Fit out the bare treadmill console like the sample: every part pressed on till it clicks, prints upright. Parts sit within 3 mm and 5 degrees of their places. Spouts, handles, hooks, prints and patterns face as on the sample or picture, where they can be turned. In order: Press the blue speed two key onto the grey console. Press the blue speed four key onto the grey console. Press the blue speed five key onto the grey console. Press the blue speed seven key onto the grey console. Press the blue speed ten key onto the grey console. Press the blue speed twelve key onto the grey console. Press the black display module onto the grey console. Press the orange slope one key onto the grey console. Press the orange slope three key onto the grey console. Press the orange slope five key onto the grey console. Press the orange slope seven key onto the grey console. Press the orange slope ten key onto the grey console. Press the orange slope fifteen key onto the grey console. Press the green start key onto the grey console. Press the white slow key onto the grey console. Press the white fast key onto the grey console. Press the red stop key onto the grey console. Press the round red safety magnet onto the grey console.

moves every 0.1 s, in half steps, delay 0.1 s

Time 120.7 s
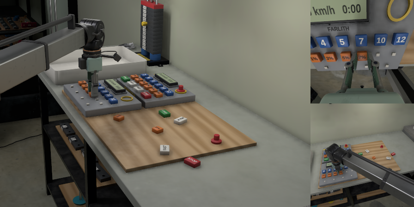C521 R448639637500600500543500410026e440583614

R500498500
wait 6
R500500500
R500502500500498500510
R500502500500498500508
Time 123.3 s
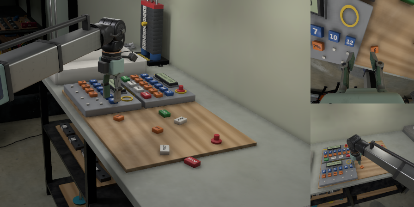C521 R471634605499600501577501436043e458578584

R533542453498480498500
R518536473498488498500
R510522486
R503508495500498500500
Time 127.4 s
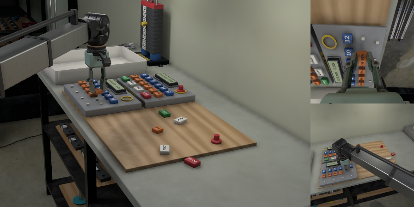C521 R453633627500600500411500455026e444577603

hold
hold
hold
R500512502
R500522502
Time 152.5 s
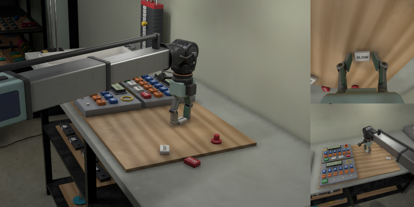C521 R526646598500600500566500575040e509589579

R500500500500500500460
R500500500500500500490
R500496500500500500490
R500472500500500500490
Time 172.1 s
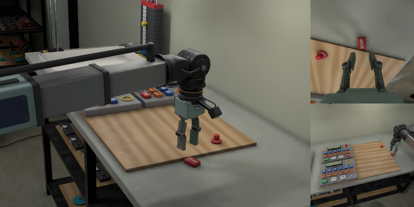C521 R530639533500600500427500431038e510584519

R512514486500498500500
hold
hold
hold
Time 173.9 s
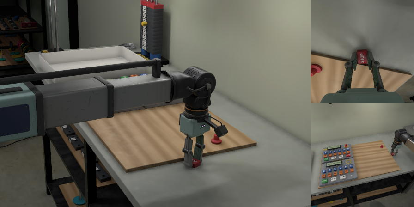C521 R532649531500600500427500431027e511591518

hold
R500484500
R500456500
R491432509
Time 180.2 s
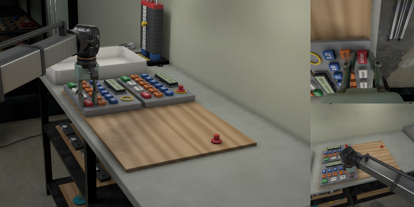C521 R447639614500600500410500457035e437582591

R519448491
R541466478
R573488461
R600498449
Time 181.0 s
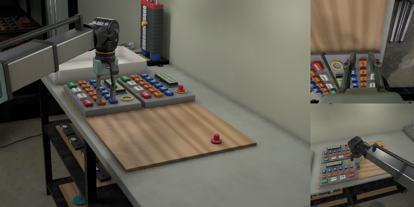C521 R468632604500600500410500456035e458577580

R626500435
R626500435
R628500435500498500500
R628500435
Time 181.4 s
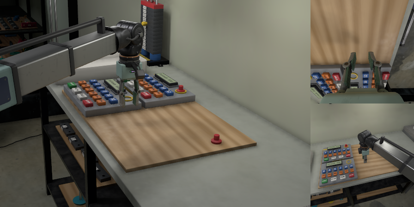C521 R488632594500600500410500456035e476577572

R628500435
R626500435
R626500435
R626500435498498498500
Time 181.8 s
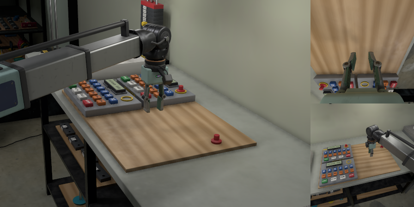C521 R508632584499600501411500455035e494577564

R626500435
R626500435
R628500435
R626502435
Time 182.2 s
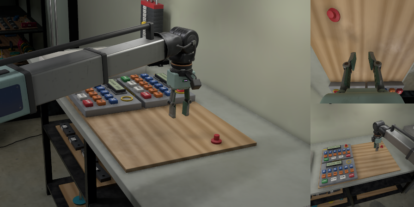C521 R528632574500600500411500454035e512577556

R617506440500498500500
R601512447
R579520460
R556526472
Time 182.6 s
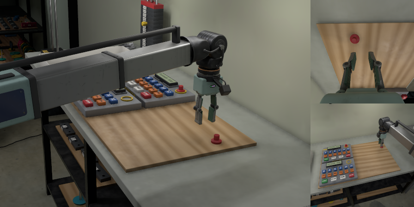C521 R548633564500600500411500454035e528578549

R532522483
hold
hold
hold
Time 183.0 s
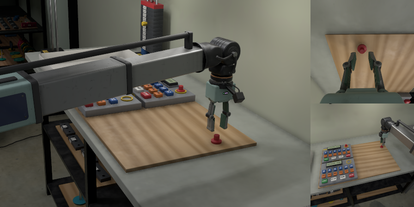C521 R552636562500600500411500454035e532580547

hold
R500520500
R500538500
R500548500
R500546500
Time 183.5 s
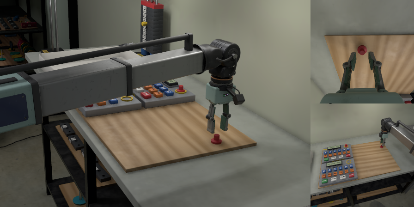C521 R552640562500600500411500454035e532584547

R500532500
hold
hold
hold
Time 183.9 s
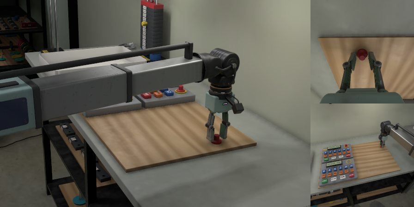C521 R552644562500600500411500454035e532587547

R500500500500500500465
hold
hold
hold
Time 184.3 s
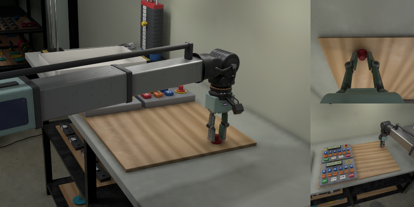C521 R552644562500600500411500454016e532587547

hold
hold
R500484500
R500458500
R491432509
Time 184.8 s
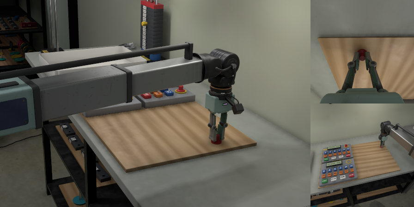C521 R552643562500600500411500454016e532586547

R475418524
R450428548
R426448574
R406472593
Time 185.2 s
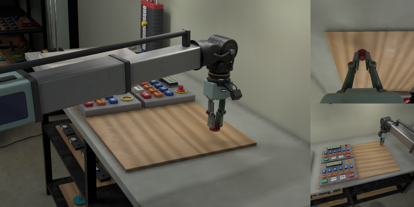C521 R546631568500600500411500454016e527576552

R398488602
R392496605
R392498605
R392500605
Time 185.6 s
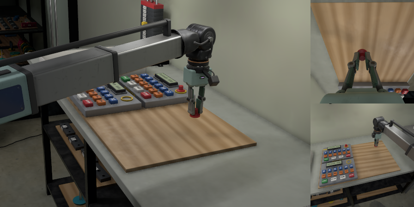C521 R530629584500600499411500454016e512574566

R392500605
R392500605
R392500605
R392500605
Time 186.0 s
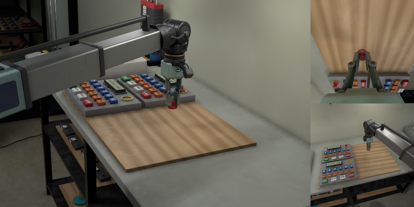C521 R515629598500600499411500454016e496574581

R392500605
R392500605
R392500605
R397500600
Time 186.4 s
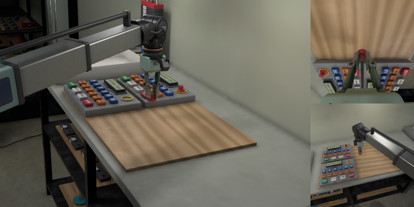C521 R497629614500600499411500454016e481574596

R406500593
R422504576
R442512557
R463514536
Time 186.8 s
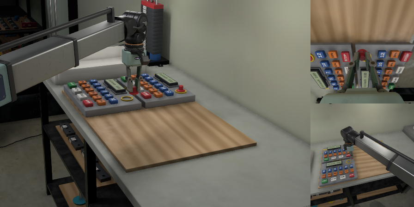C521 R483630628500600499411500454016e470575607

R481512519
hold
hold
hold
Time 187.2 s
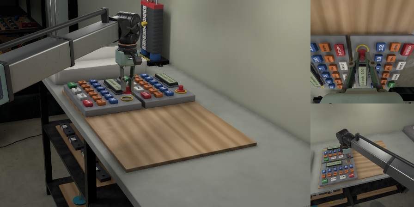C521 R479631631500600500411500454016e468576609

hold
R500512500
R500522498
R500528498
R500526500
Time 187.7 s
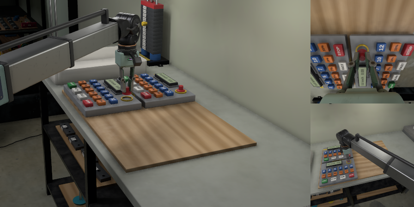C521 R479633631500600500411500454016e468578609

R500524500
R500522500
R500520500
R500518500
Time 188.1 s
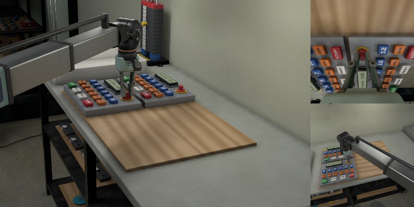C521 R479637631500600500411500454016e468581609

R500516500
R500518500
hold
hold
hold
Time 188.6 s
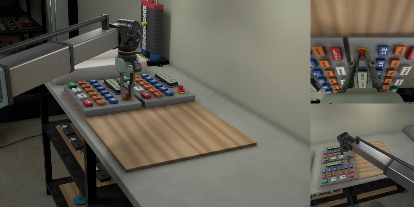C521 R479637631500600500411500454016e468582610

R500508500
R500500500
R500498500
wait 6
R500500500
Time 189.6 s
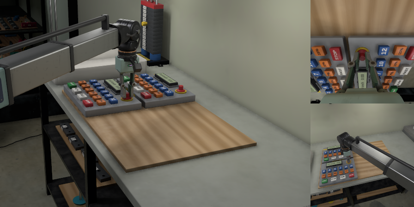C521 R479637631500600500411500454016e468581609

R500502500500500500510
R500502500500500500508
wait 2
R500496500
R500470500
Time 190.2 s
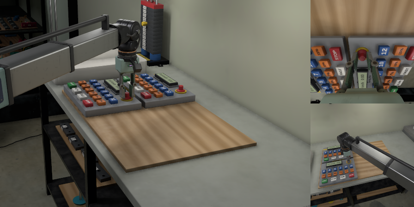C521 R479637631500600500411500454024e468582609

R500440498
R501420482
R502416459500500500540
R504424431500500500540
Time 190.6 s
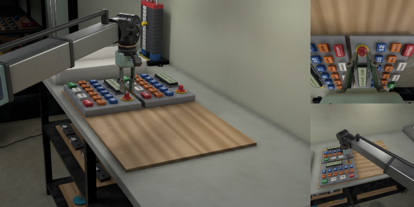C521 R479629630500600500411500454024e468573607

R506430406500500500540
R506440390500500500540
R507448382500500500540
R507464380
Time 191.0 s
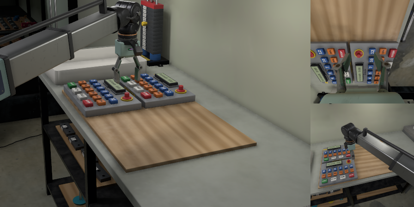C521 R480618616500600500411500454064e468564592

R509476379
R509488379
R507494382
R506498390
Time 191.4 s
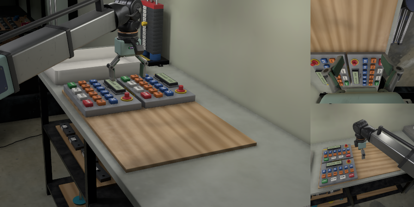C521 R482614595500600500411500454096e469561574

R504500404
R505500426
R502500447
R502500469
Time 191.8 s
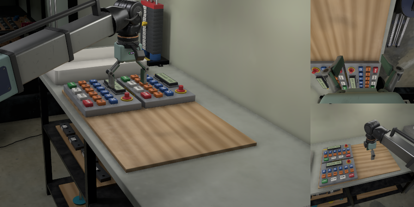C521 R483614582500600500411500454096e469561562

hold
hold
hold
hold
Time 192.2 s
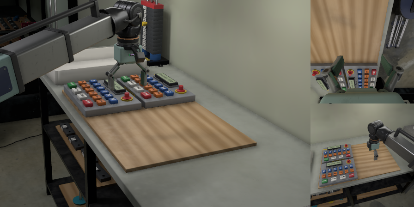C521 R483614580500600500411500454096e468561560

R500500500
hold
hold
hold
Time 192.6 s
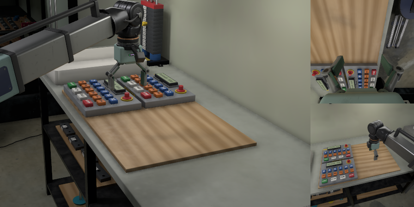C521 R483614580500600500411500454096e468561560

hold
hold
hold
hold
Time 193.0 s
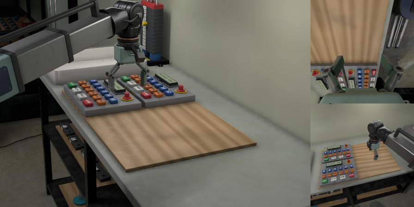C521 R483614580500600500411500454096e468561560

done
